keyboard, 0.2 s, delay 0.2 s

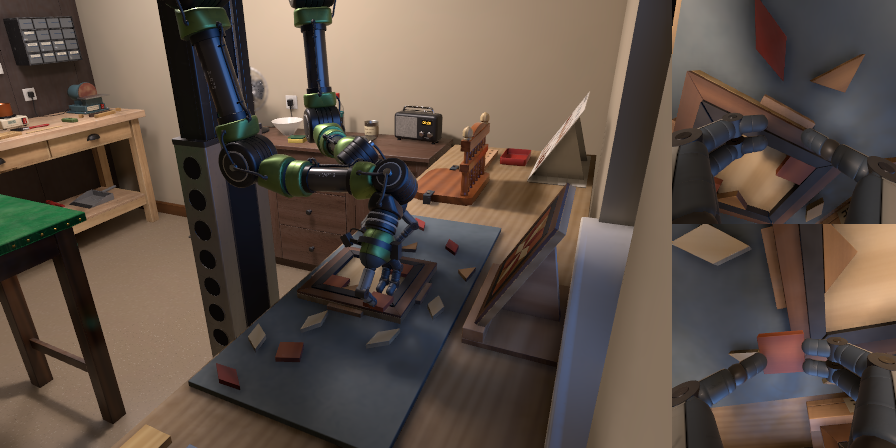R 60 516 812, 0 100 -1, 54 1 84, 34, tips 0 -25 129, 12 25 131, -12 25 131. L 106 523 1078, 0 100 -1, 100 0 -5, 32, tips 0 25 130, 12 -24 131, -12 -24 131. Base. Camera 581, -2 39 92, 100 5 0

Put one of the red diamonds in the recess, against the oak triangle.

R> d4 f7 w19 q1 x15 L> a5 f4 w22 q7 x1
